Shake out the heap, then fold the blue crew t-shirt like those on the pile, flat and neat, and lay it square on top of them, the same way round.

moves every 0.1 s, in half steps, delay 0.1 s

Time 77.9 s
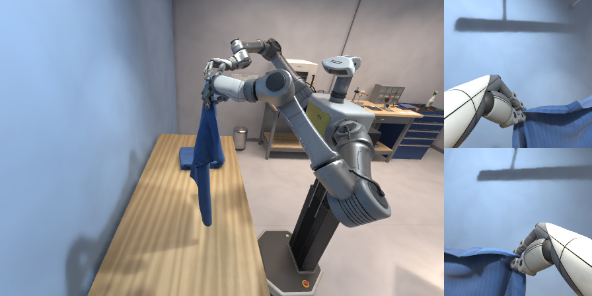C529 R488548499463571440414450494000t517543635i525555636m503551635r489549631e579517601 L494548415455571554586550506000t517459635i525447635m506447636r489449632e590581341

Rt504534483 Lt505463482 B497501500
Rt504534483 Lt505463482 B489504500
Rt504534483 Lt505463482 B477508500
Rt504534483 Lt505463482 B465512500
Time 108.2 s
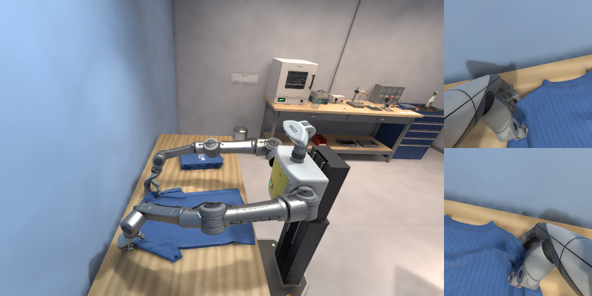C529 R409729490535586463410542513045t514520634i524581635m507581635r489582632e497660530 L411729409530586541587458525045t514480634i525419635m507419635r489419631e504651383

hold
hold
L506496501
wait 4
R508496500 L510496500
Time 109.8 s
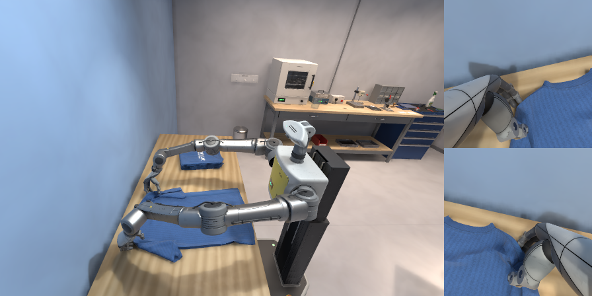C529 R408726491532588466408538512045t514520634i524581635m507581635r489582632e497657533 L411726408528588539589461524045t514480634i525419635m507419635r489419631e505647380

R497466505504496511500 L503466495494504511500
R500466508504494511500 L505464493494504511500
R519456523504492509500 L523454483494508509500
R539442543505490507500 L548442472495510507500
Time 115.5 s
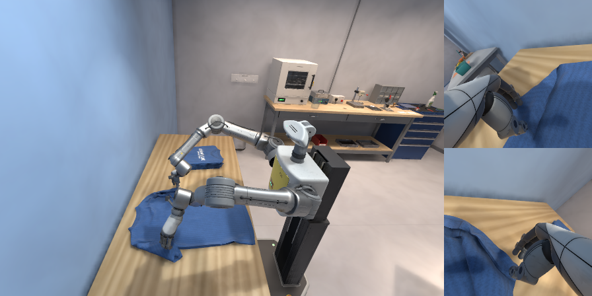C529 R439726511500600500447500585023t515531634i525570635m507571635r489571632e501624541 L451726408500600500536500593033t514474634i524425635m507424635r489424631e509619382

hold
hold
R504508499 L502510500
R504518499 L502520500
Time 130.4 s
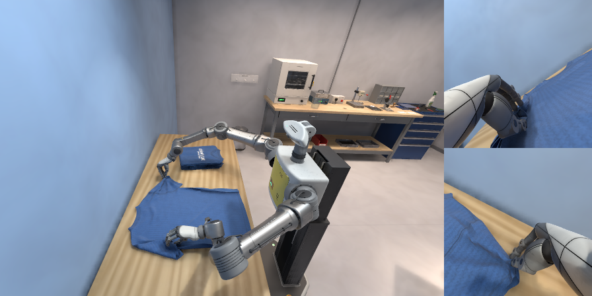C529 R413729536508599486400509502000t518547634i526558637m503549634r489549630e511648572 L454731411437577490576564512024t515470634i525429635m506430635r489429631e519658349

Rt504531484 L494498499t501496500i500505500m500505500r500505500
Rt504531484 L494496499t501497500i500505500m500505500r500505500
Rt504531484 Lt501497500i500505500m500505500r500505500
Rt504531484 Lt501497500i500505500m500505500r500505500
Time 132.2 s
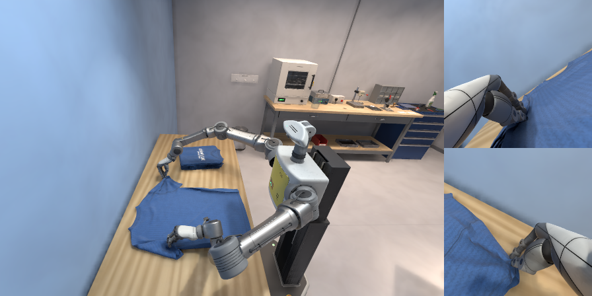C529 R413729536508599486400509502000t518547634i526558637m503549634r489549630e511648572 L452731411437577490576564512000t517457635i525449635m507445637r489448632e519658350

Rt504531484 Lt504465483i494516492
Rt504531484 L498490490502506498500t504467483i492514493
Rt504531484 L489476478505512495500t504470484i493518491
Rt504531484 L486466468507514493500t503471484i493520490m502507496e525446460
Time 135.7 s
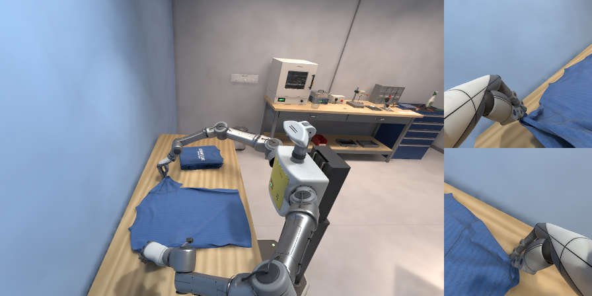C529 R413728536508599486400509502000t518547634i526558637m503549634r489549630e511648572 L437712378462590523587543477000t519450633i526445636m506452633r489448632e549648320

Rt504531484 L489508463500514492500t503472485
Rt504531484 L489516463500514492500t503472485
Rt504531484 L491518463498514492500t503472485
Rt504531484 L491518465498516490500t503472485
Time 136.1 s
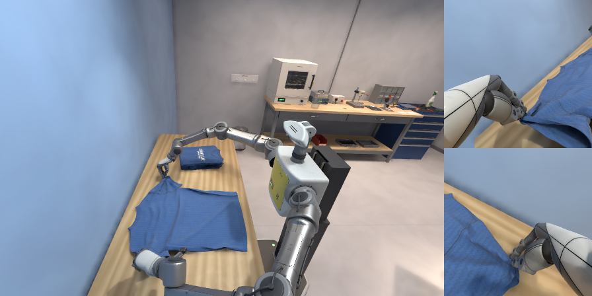C529 R413728536508599486400509502000t518547634i526558637m503549634r489549630e511649572 L434713371469591526587538469000t519450633i526445636m506452633r489448632e550657320

Rt504531484 L491514465496516491500t503472485
Rt504531484 L489514465498514490500t503472485
Rt504531484 L489516463496514493500t503472485
Rt504531484 L491516463496514493500t503472485
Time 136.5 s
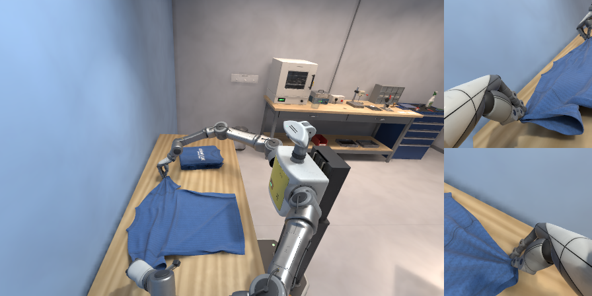C529 R413728536508599486400509502000t518547634i526558637m503549634r489549630e511648572 L432718362480594528585531458000t519450633i526445636m506453633r489448632e546664323

Rt504531484 L491516465498514490500t503472486
Rt504531484 L495508476499510494500t503473485
Rt504531484 Lt503473485
Rt504531484 L502496500498500500500t503473485
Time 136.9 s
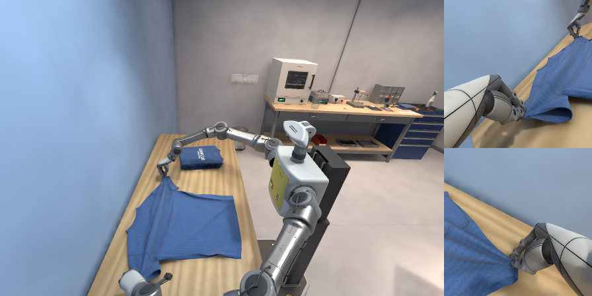C529 R413729536508599486400509502000t518547634i526558637m503549634r489549630e511648572 L431721356487595529582527450000t519449633i526444636m506455632r489448632e541667327

Rt504531484 Lt503473486
Rt504531484 Lt503473486
Rt504531484 Lt503473486
Rt504531484 Lt503473486
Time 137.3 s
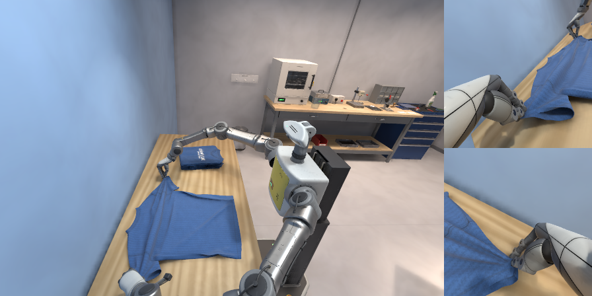C529 R413728536508599486400509502000t518547634i526558637m503549634r489549630e511648572 L431721356487595528583526450000t519449633i526444636m506455632r489448632e541666327

Rt504531484 Lt503473486
Rt504531484 Lt503473486
Rt504531484 Lt503473486
R504498499t504531484 L504498501t503473486
R513496495500504502500t504531484 L511502504500496500500t503473486
R525492491500508502500t504531484 L522504506500492500500t503473486
R530488488501512504500t504531484e502462502 L528504509500490500500t503473486
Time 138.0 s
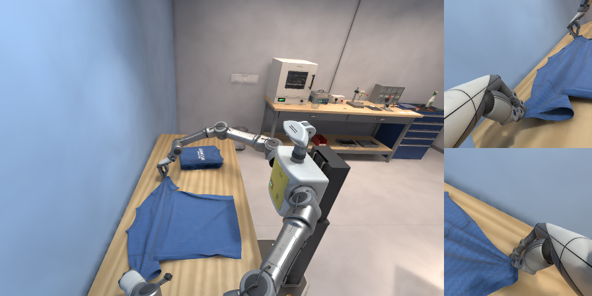C529 R414728535507599486400508504000t518547634i526558637m503549634r489549630e512645573 L432722357487595528584526452000t519449633i526444636m506455632r489448632e544666325

R532488486501512504500t504531484e499458494 L528504507500488500500t503473486e526502485
R532488486500510502500t504531484e499462496 L526506507500488500500t503473486e522500486
R530492486500510502500t504531484e501470494 L524508508500490500500t503473486e518496488
R526500489501510504500t504531484e498476492 L522512510500490500500t503473486e515498491
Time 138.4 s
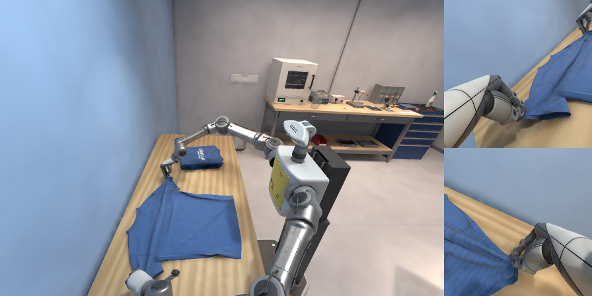C529 R420726532504599485401506512000t518547634i526558637m503549634r489549630e513636574 L437723358484595527587526459000t519449633i526444636m506455632r489448632e550664321

R525512491501510504500t504531484 L522520510500490500500t503473486
R523518491502510502500t504531484 L520524506500490500500t503473486
R523520491503510504500t504531484 L518526507500490500500t503473486
R523518493501510504500t504531484 L518526507500490500500t503473486
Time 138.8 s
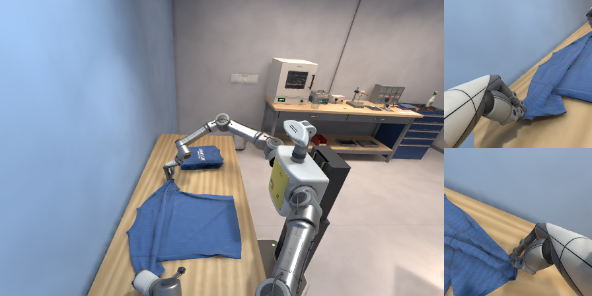C529 R424729531500599486402503519000t518547634i526558637m503549634r489549630e513632572 L440728360482595525590526465000t519449633i526444636m506455632r489448632e553664319

R523518493501508504500t504531484 L518522507500492500500t503473486
R516512497500506502500t504531484 L513512506t503473486
Rt504531484 L507504505500498500500t503473486
Rt504531484 Lt503473486
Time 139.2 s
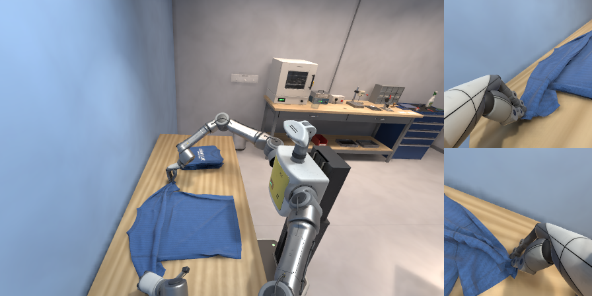C529 R427732530497599486403500524000t518547634i526558637m503549634r489549630e512631571 L443732361481595525592526470000t519450633i526445636m506455632r489448632e555665318

R502498500t504531484 Lt503473486
Rt504531484 Lt503473486
Rt504531484 Lt503473486
R502498502t504531484 Lt503473486
Rt504531484 Lt503473486
Rt504531484 Lt503473486
Rt504531484 Lt503473486
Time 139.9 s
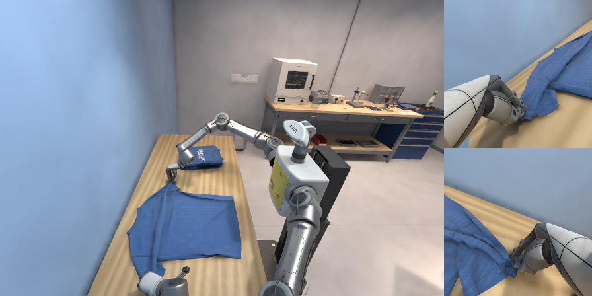C529 R427732529497599486403500524000t518547634i526558637m503549634r489549630e512631571 L443732361481595525592526470000t519449633i526444636m506455632r489448632e555664318

Rt504531484 Lt503472486
Rt504531484 Lt503472486
Rt504531484 Lt503472485
Rt504530485m502493497 Lt503473485i494520491
Rt502519491i496487495m503501499r500508502 Lt501485492i496512495m500495501r500494501
Rt498496498i498504498m502514501r500522504 Lt498507499i500495499m501481503r500486501
Rt496479501i499515500m501525503r500522502 Lt496524501i500482500m501468505r500478500
R502498502t496475501i499516499m502525502r500518499 Lt495528503i500483499m501470505r500484500
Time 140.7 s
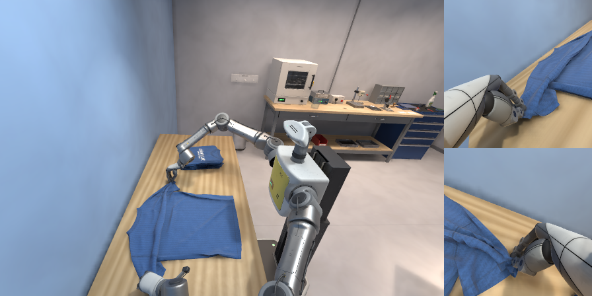C529 R427732529497599486403500524005t517542633i525564636m505562635r489568634e512631571 L443732361481595525592526470000t520446629i527436636m506450628r489434632e554664318

Rt497481501i500514499r500510498 Lt494535505i499489499m501469507r500492499
Rt499494500i500506499m501505499r500504499 Lt498514501i498495499m500490501r500495499
Lt500502500m500499500
Lm500502500
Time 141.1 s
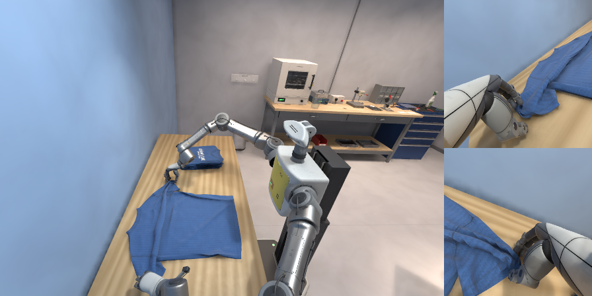C529 R427732530497599486403500524037t514524634i525577635m507577635r489577632e512631571 L443732361481595525592526470039t514478634i525424635m507421635r489424631e554664318

Ri500499500
Lt500499500m500501500
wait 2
Le493494504
L502496502e486478503
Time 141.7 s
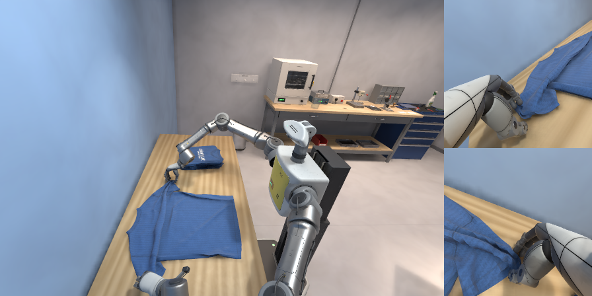C529 R427732530497599486403500524036t514524634i525576635m507577635r489577632e512631571 L443732361481595525592526470036t514476634i524424635m507423635r489423631e554664318

Re495502493 Le484470503
Le485472505
Le487470507
Le483476505
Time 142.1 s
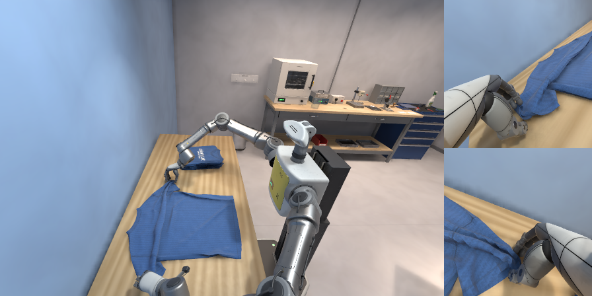C529 R427732530497599486403500524036t514524634i525576635m507577635r489577632e512631570 L443732361481595525592526470036t514476634i524424635m507423635r489423631e552657318

Le485482505
L502500502e491482506
R502496500500500502500 Le489482506
R504500501 Le489486506
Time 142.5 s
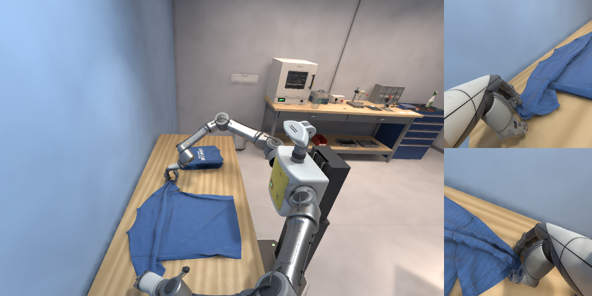C529 R427732530497599486403500524036t514524634i525576635m507577635r489577632e512631570 L443732361481595525592526470036t514476634i524424635m507423635r489423631e551653319

hold
Le493490505
hold
hold
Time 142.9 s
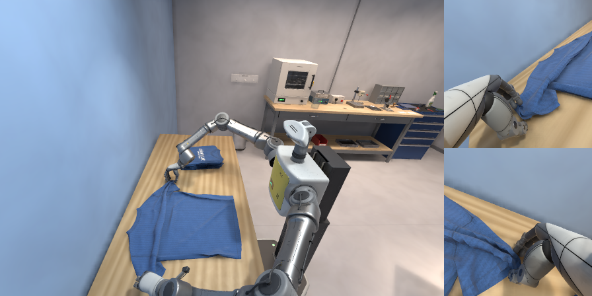C529 R427732530496599486403500524036t514524634i525576635m507577635r489577632e512630570 L443732361481595525592526470036t514476634i524424635m507423635r489423631e551650319

hold
hold
Le495496505
R502494502e495506497 L502494500e511522494
R503480505 L507480496e500496498
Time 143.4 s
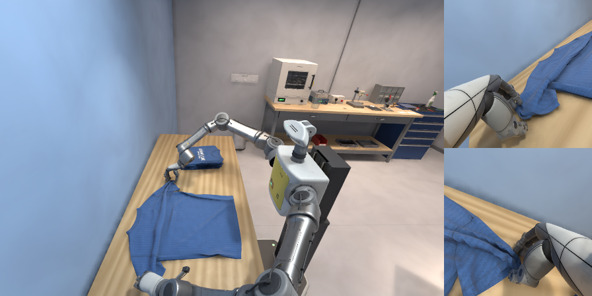C529 R427732530496599487403500524036t514524634i525576635m507577635r489577632e512630570 L443732361481595525592526470036t514476634i524424635m507423635r489423631e551651319

R504464509 L516472487e500456500
R504454511 L513458485e497434505
R511452512500498500500 L515456491500500498500e501440504
R529450502500492500500 L525452505496494493500e537504480
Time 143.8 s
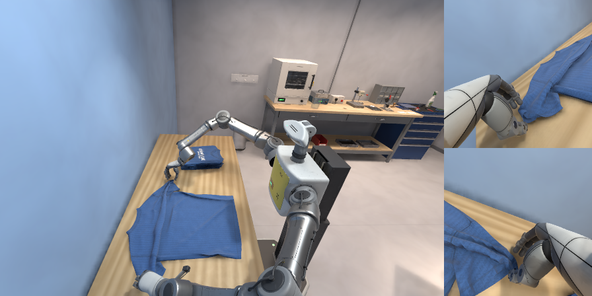C529 R428725532496599487403499524036t514524634i525576635m507577635r489577632e515626573 L444725358481595525592526470036t514476634i524424635m507423635r489423631e552642318

R544442487500486500500 L534440518494490489500
R556442483500484498500 L557444532494492481500
R558440483500482498500 L551434531493490485500
R558442483500482500500 L543438530495488487500
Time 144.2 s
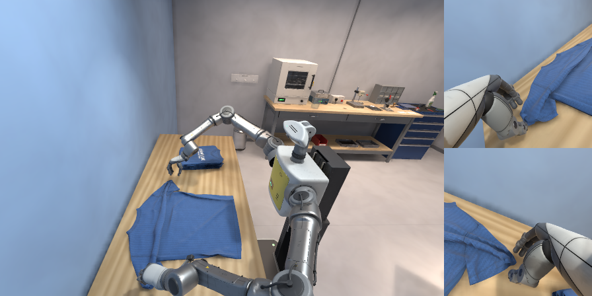C529 R437714529497599487401499515036t514525634i525576635m507577635r489577632e523618580 L451714361487597521595518476036t514476634i524424635m507423635r489423631e562641314

R555444481500482498500 L541440531495488485500
R555442481500482498500 L540440527495490485500
R556440483500482498500 L540440527495490485500
R558440483500482498500 L542440526495488485500
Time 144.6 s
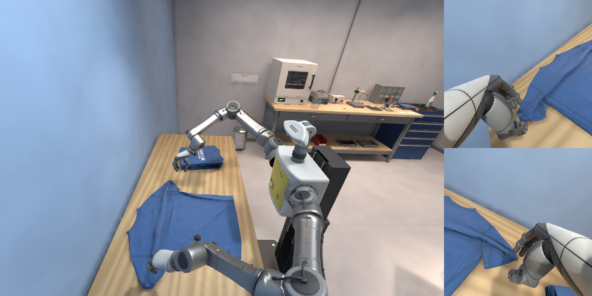C529 R448702526499599487400499502036t514525634i525576635m507577635r489577632e532612586 L460702367495598517598508483036t514476634i524424635m507423635r489423631e565634313

R552446484500484498500 L538444525495490487500
R533468489 L523466516496494493500
R511488496498496498500 L509488506
L500498500500500498500
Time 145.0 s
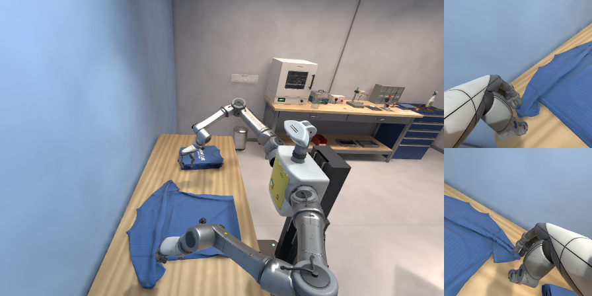C529 R456693523500599487400500494036t514525634i525576635m507577635r489577632e537610589 L466693371501599514599501490036t514476634i524424635m507423635r489423631e567630314

R500500500
hold
B499500500
B493500500
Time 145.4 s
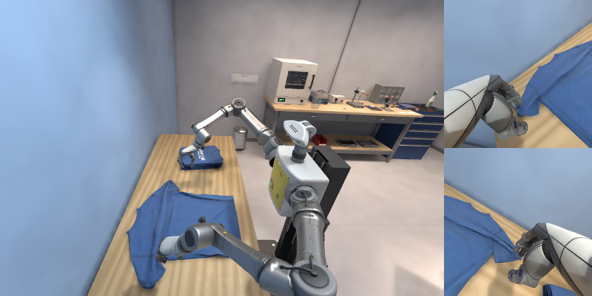C529 R456693523501599486400500493036t514525634i525576635m507577635r489577632e538610589 L466693370501599514599500489036t514476634i524424635m507423635r489423631e566630314

B482501500
B469502501
R510492500500500502500 B457503501
B447504501
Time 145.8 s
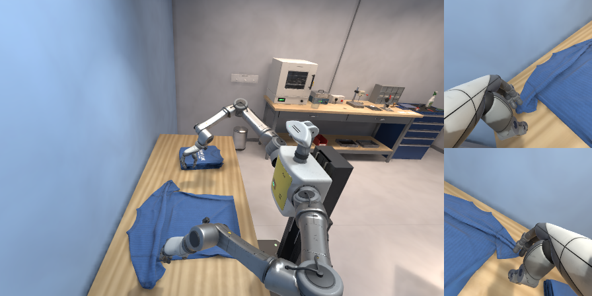C529 R464694523501599486400501493036t514525634i525576635m507577635r489577632e550609589 L475694370502599514599500489036t514476634i524424635m507423635r489423631e579630313

B440504501
B436504501
B433505501
B434505501
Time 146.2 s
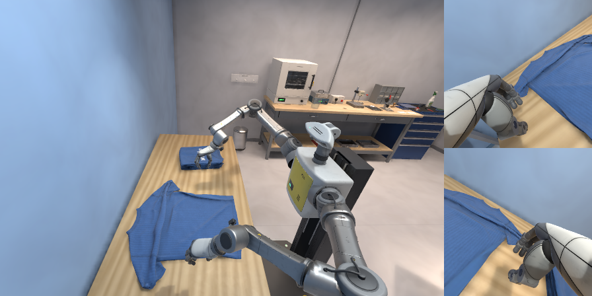C529 R487693522501599486400500493036t514525634i525576635m507577635r489577632e568610589 L498693370501599514599500490036t514476634i524424635m507423635r489423631e598630313

R502500500 B437504501
B443504501
B451503501
B462502501
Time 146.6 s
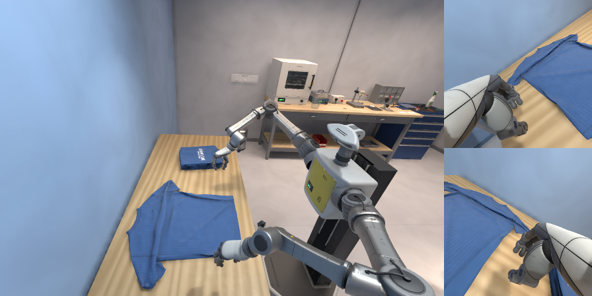C529 R516693521501599486400500493036t514525634i525576635m507577635r489577632e598610588 L527693369501599514599500490036t514476634i524424635m507423635r489423631e629630313

B474502500
B487501500
hold
hold
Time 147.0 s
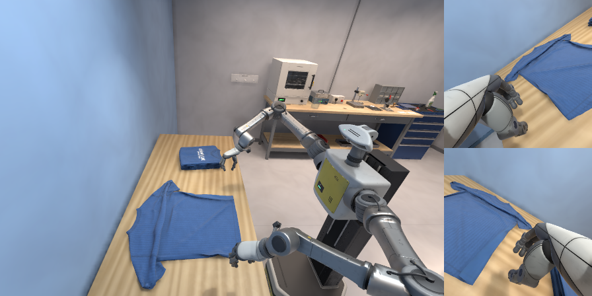C529 R525693521501599486400500493036t514525634i525576635m507577635r489577632e605610588 L536693369501599514600500490036t514476634i524424635m507423635r489423631e636630313

hold
hold
hold
hold
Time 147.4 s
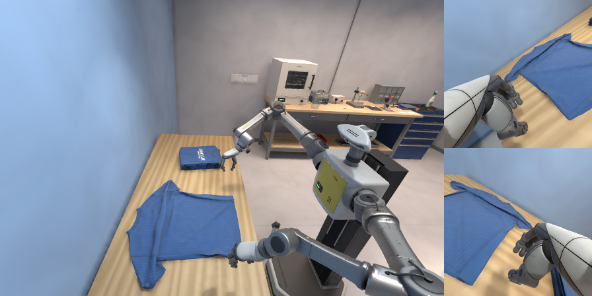C529 R524693521501599486400500492036t514525634i525576635m507577635r489577632e605610588 L536693369501599514600500490036t514476634i524424635m507423635r489423631e637630313

hold
R515522483502500500500i500501500r500501500 L512522528498498500500t500501500i500499500m500499500r500499500
R532542465504500501500t499496500i500504500m500504500r500504500 L525542554496496501500t499504500i500496500m500496500r500496500
R540552455504500501500i500504500 L530552568496494501500
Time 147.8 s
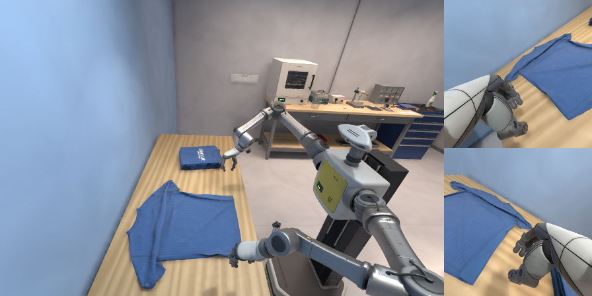C529 R525695520501599486400500493036t514525634i525576635m507577635r489577632e605610588 L536695371501599513600500491036t514476634i524423635m507423635r489422631e636631313

R538552456504500501500 L529554566496494501500
R539554458506502499500 L530554568496496501500
R539554458506502499500 L530554568496496499500
R540552455506500501500 L530554568496494499500
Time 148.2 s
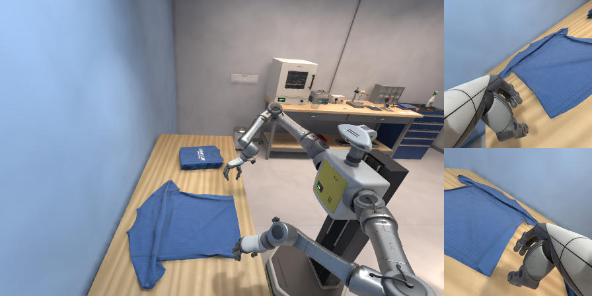C529 R534708510501600490400500493044t514521634i525580635m507581635r489581632e595612581 L543707386500600510600500495044t514479634i524420635m507419635r489419631e627641315

R537548460 L527550562496494501500
R524530475e473512475 L518530541e467528517
L507510517498500500500
R506498499
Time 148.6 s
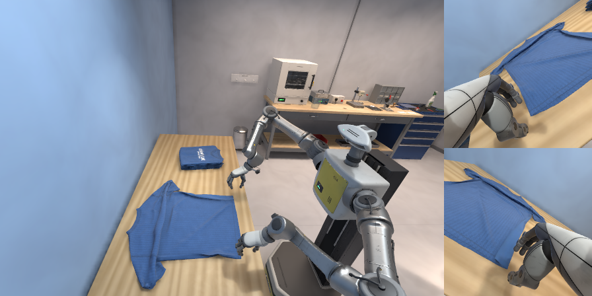C529 R539716503500600492400500493044t514521634i525580635m507581635r489581632e590615576 L547716396500600507600500498044t514479634i524420635m507419635r489419631e621648318

hold
R501500496502500500500 L501500504
R495512476504500499500 L493510526498498500500
R491524455506500501500 L486524552496494499500
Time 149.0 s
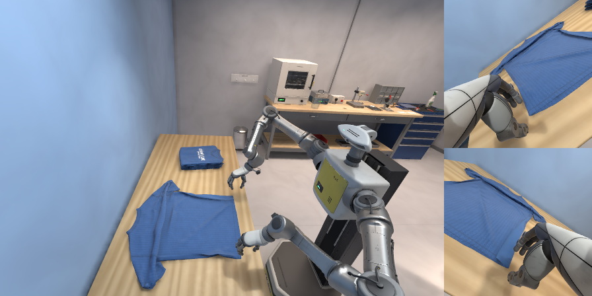C529 R540716503500600493400500493044t514521634i525580635m507581635r489581632e588616574 L547716397500600507600500498044t514479634i524420635m507419635r489419631e619649319

R489530445506500501500 L481530567494492499500
R489532443506500501500 L479530569492492500500
R491530443506500501500 L483530571492492502500
R491528445 L485530566494492501500e437538563
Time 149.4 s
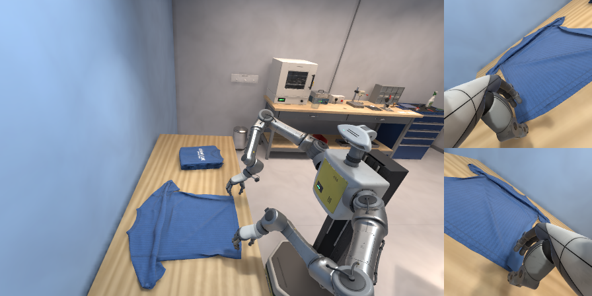C529 R537722493501600497400501493044t514521634i525580635m507581635r489581632e580619564 L543722408500600503600499503044t514479634i524420635m507419635r489419631e607656328

R494528458502500502500 L490530551e453528552
R497530472 L493528536
R498528482 L495526525
R499526484 L496526521
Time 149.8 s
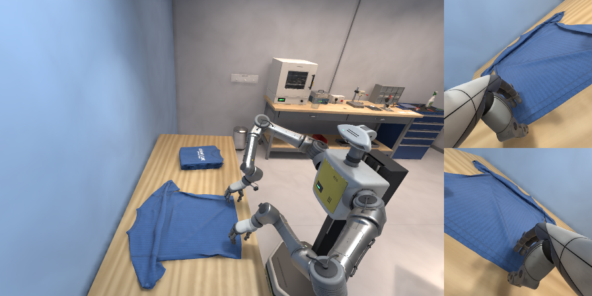C529 R535729484500600500400500493044t514521634i525580635m507581635r489581632e573626553 L540729420500600500600500507044t514479634i524420635m507419635r489419631e597664339

R500522490 L497522515
R501516496 L499518506
R502514500 L502514500
R502512502 L502512500
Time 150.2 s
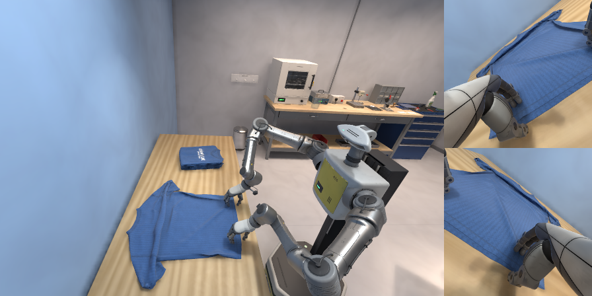C529 R535734482500600500400500493044t514521634i525580635m507581635r489581632e571629551 L539734422500600500600500507044t514479634i524420635m507419635r489419631e596667341

R502508502 L502506500
hold
hold
Li501499501
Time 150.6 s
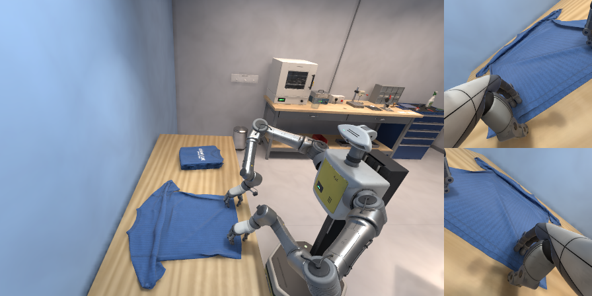C529 R535735482499600499400499493044t514521634i525580635m507581635r489581632e571630551 L539735422499600500600501507044t514479634i525420635m507420635r489419631e596668341

Rt501504500i500499500m500499501r500497500 Lt500497500i501500501m500501501r500502500
Rt501507500i500495500m500496500r500494500 Lt501494500i500504500m500504500r500505500
Rm500495500 Li500506500m500505500
Rt501505500i500495500m500495500r500494500 Lt501495500i500506500m500505500r500505500
Rt501504500i500495500m500496500r500494500 Lt501496500i500505500m500505500r500505500
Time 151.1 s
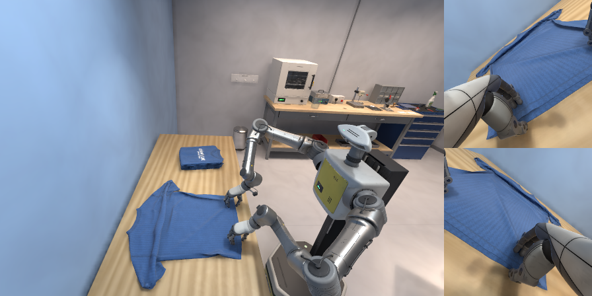C529 R535735482499600499400499493032t515528634i525576635m507576635r489575632e571630551 L539735422499600501600501507033t515473634i525424636m507424635r489424631e596668341

Rt501504500i500495500m500496500r500494500 L504504501t501496500i500506500m500505500r500505500
Rt501504500i500495500m500496500r500494500 Lt501496500i500506500m500505500r500505500
Rt501504500i500495500m500496500r500494500 Lt501496500i500506500m500505500r500505500
Rt501504500i500495500m500496500r500494500 Lt501496500i500506500m500505500r500505500
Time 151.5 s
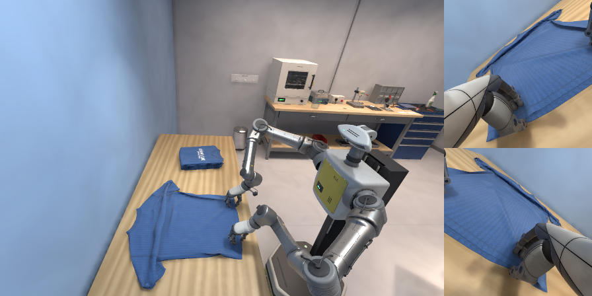C529 R535735482499600499400499493023t516533634i525571635m507572635r489566632e571630551 L539735422499600501600501507022t515469634i525430636m507430635r489431631e596668341

Rt501504500i500495500m500496500r500494499 Lt501496500i500507499m500505500r500505500
Rt501504500i500495500m500496500r500494499 Lt501496500i500507499m500505500r500505500
Rt501504500i500495500m500496500r500494500 Lt501496500i500506500m500505500r500505500
Rt501504500i500495500m500496500 Lt501496500i500505500m500504500r500505500
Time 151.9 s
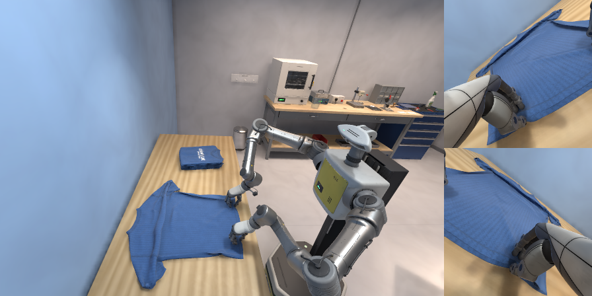C529 R535735482499600499400499493013t516537634i525566636m507567635r489559631e571630551 L539735422499600501600501507011t516464634i525438635m507436635r489437631e596668341

Rt501505500i500494500m500496500r500495500 Lt501496500i500505500m500504500r500505500
Rt501505500i500494500m500495500r500494500 Lt501496500i500506500m500505500r500505500
Rt501505500i500494500m500495500 Lt501495500i500506500m500505500r500505500
Rt501506500m500495500 Lt501495500i500507499m500505500r500505500
